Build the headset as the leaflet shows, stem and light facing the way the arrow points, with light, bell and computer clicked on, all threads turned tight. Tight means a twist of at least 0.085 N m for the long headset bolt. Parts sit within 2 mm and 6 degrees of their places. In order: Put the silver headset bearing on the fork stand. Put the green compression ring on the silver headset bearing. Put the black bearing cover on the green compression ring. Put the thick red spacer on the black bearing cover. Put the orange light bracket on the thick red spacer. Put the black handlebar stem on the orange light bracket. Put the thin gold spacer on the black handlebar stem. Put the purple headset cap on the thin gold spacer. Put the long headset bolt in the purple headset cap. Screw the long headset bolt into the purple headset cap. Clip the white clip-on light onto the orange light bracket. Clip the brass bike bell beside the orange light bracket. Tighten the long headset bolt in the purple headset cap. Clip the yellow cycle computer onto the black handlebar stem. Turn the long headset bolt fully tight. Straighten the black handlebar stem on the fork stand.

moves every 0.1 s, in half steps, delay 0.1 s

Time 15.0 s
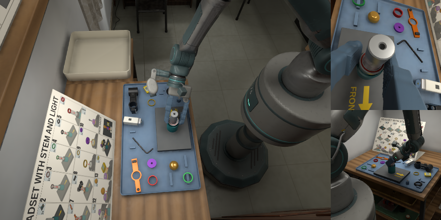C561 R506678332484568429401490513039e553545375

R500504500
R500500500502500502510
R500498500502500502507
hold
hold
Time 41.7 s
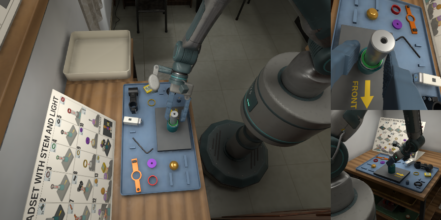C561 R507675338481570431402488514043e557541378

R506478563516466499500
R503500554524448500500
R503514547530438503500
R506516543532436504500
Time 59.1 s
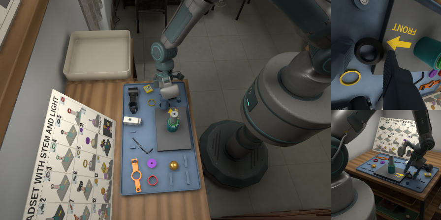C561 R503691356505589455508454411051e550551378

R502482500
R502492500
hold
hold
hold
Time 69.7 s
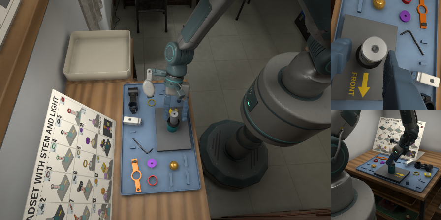C561 R505671335489583445401490504054e563533368

R487408439488492499500
R477426416486492499500
R474446401486492499500
R473470392484492498500
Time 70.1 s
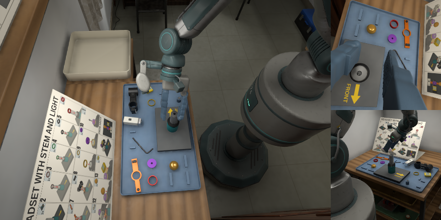C561 R501654321493578438400491500041e567529362

R472490389482492500500
R471514393482492499500
R472534398482490499500
R476554408482492499500
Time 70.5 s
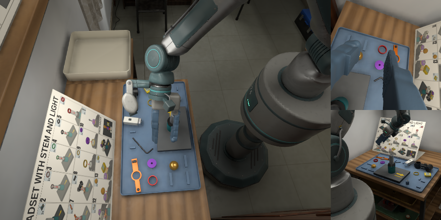C561 R495654298498571430400492494041e559539353

R480570418482492498500
R482586434484494498500
R486596449485494501500
R491602465487496501500
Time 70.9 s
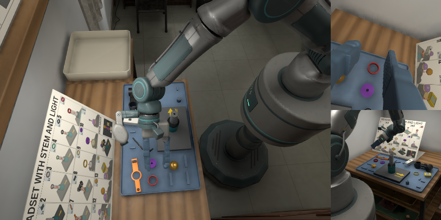C561 R490670281504563422401493489041e547558345

R496598476490496499500
R499578489492498500500
R499552497
R501524503
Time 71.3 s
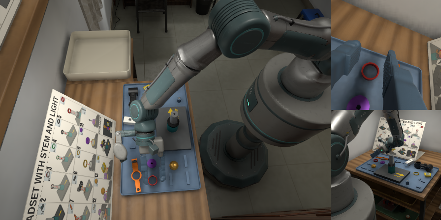C561 R489688276507557418401493486041e540575343

hold
hold
hold
hold
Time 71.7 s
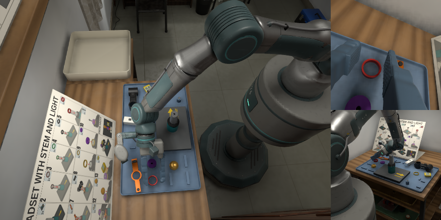C561 R489691277507557418401492487041e540575343

hold
R501496503
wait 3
R501508503
R501520503
R503524503
R504520501
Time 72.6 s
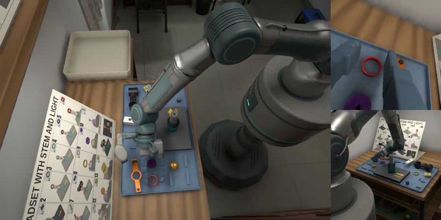C561 R489694277507557418401493487041e539578343

R504510501
hold
R502498501500498500481
hold
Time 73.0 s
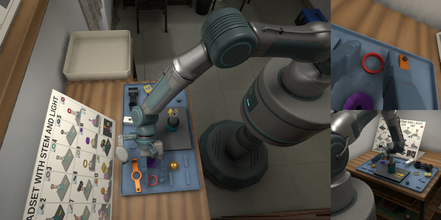C561 R489696277507557418401493487041e538580343

R501498503
hold
R501496503
R502486501
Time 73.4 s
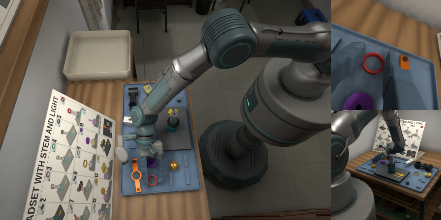C561 R489696277508557418401493486034e538580343

R502474501
R504466501
R504468501
R502478501
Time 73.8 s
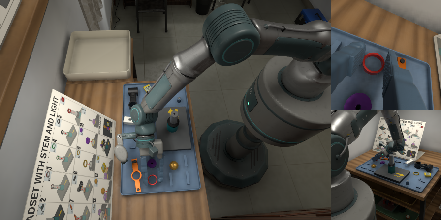C561 R489691277507557418401492486034e540575343

hold
hold
hold
R503482503
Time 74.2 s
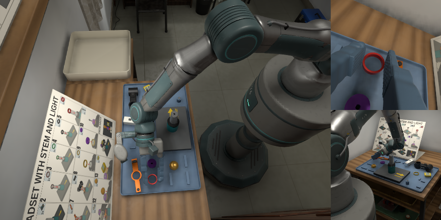C561 R489690277507557418401493486034e540575343

R505464510500502500500
R512440527500506500500
R518424546500508500500
R525422567500510500500
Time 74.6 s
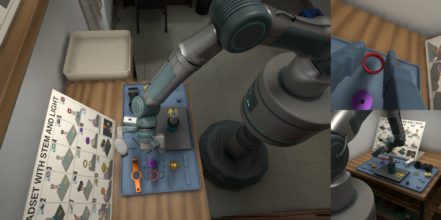C561 R490679282504557418401492490034e543564347

R530430580500510500500
R531438588499510498500
R531444591501512498500
R533450594500512498500
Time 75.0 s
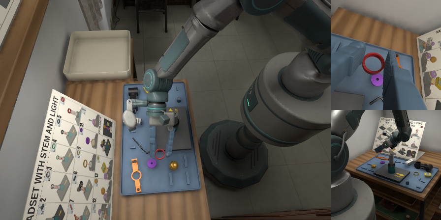C561 R496666300497557418400493499034e551548358

R533454597500512500500
R534458597500512500500
R535464599500512498500
R534470595500510498500
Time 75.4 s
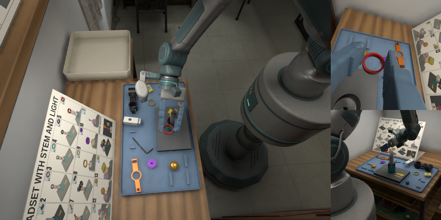C561 R503657320489557419401493509034e559537370

R530480585500506498500
R520498554
R511516523502500500500
R502516504
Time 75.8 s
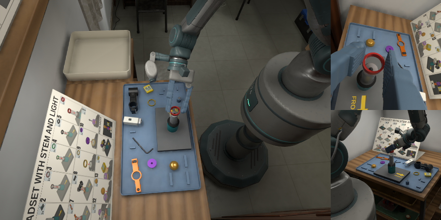C561 R507656332487557419401493512034e562535377

R502506500
hold
hold
R502506500
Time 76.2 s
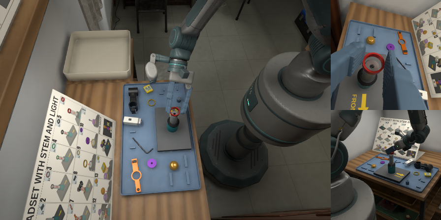C561 R507657332486558420401493512034e561536377

R502514500498498500500
R502514498498490500500
R502508498500484500500
R504506496500482500500
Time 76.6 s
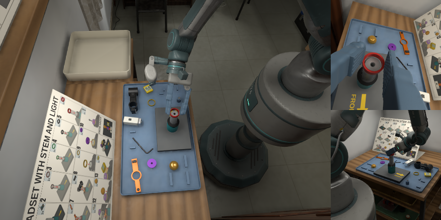C561 R507660332492557419400494506034e558539378

R504504496500486500500
R504502499500492500500
hold
hold
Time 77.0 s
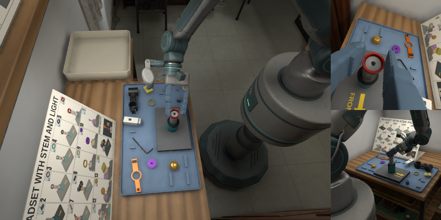C561 R507661332497557418400494499034e557541378

hold
R502508500
R502518500
R500532500
R502540500
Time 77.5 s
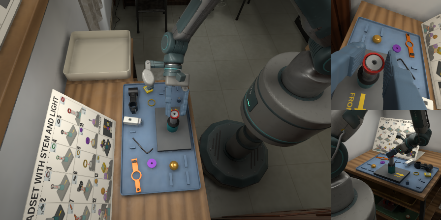C561 R507664332497557418400494499034e554544378

R502542500
R502540500
R502528500
R502518500
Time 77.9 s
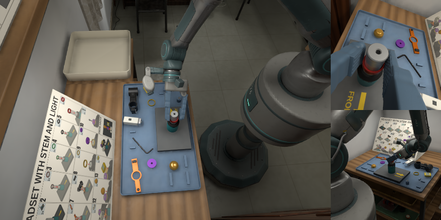C561 R507673332497557418400494499034e550550379

hold
R502500500
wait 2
R502498500500500500510
R502498500500500500507
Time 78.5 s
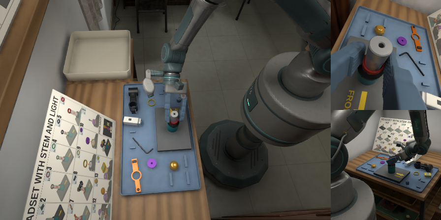C561 R507675332497557418400494499034e550551379

hold
hold
hold
hold
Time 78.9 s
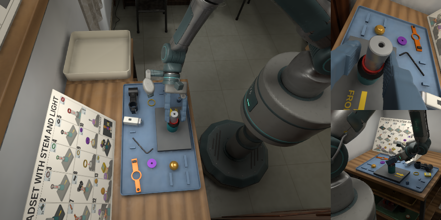C561 R507675332497557418400494499041e549551379

R502496500
R500496500
R500496500
hold
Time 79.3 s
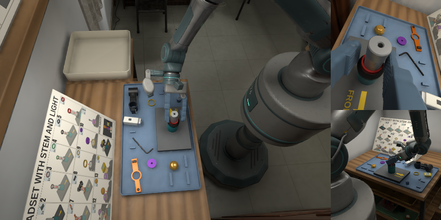C561 R507675332497557418400494499041e550551379

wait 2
R501488514
R501474529
R499452538
R494436533500500500503
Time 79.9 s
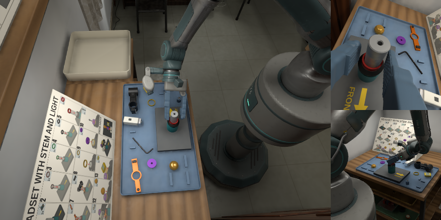C561 R507672335497557418400494499041e552547381

R481426495500504500500
R464426449500506500500
R453442415500506500500
R446462403500508502500
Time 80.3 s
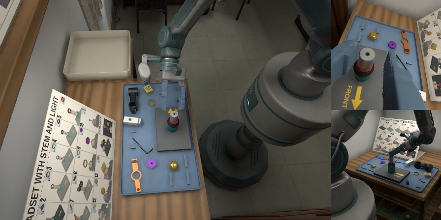C561 R501657332495557418400494502044e558539375

R443484401498510502500
R442498402498510502500
R443514403500510500500
R446528404500512500500
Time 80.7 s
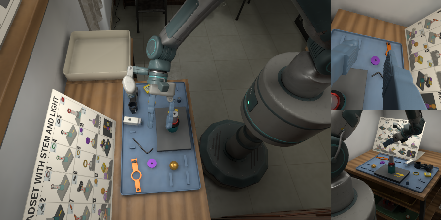C561 R488655311490557419401494508044e554543363

R449544410498512502500
R450560417498512502500
R457576430500510502500
R465588441500510502500
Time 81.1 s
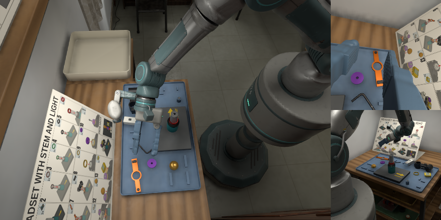C561 R477665292484557420401494515044e547555352

R474598458498510502500
R482598472500508502500
R492580488
R498552496500504500500
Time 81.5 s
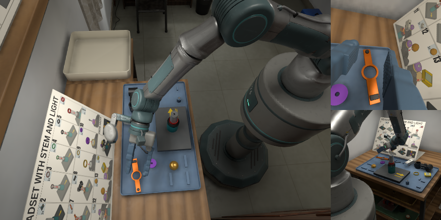C561 R472685283480557421402493520044e540571346

R502526502
hold
hold
hold
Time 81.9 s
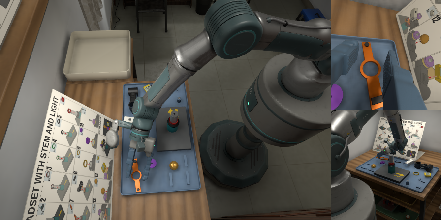C561 R472690283479557421403493521044e540574346

R500508504
R500520504
R500526504
R502520502
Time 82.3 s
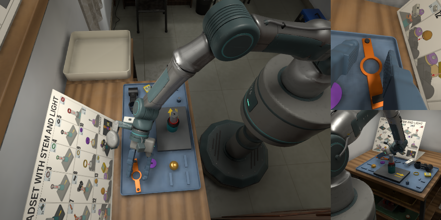C561 R471695283479557421402494521044e538577346

R502510502
R502500502
hold
R504498502500500502481
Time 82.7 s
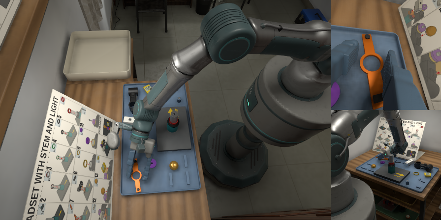C561 R471696283479557421403494521044e538579346

hold
hold
hold
R500496502
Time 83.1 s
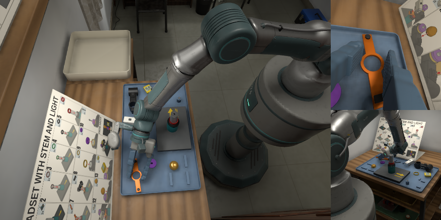C561 R472696283479557421403493521037e538579346

R500486502
R502474502
R504466500
R502466500
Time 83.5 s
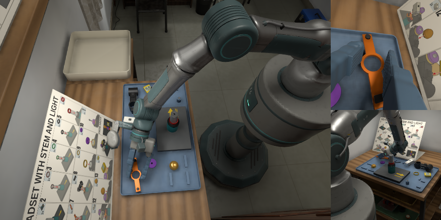C561 R472692283478557421403493521037e539575346

R502478500
hold
hold
hold
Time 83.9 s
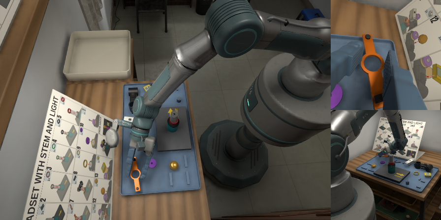C561 R472690283479557421403493521037e540574346

R504484502502494500500
R506470502506484500500
R512460502514466500500
R518458504520448498500
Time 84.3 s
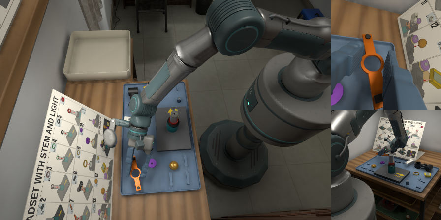C561 R473685283488561422401492509037e540571346

R523460510526438501500
R528466515526436505500
R530470517525436507500
R532472518522436509500
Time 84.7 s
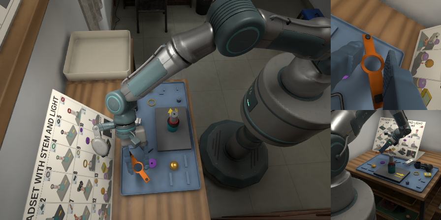C561 R477678286520574436408492462037e540573344

R532476517521436512500
R533478519518436513500
R534480522515434513500
R534480523513432515500
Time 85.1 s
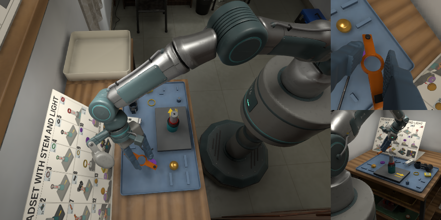C561 R483674290537584460436492424037e541574339

R535480524510432515500
R535480526508434514500
R535482529504434511500
R533482530503432510500
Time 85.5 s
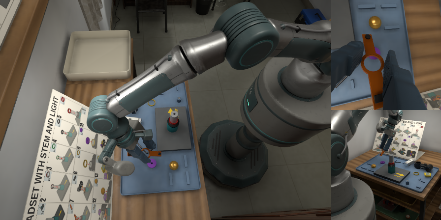C561 R490671295541590485480493402037e545569334

R533484532503432508500
R531482531502432508500
R529484533501432506500
R529482535502432502500
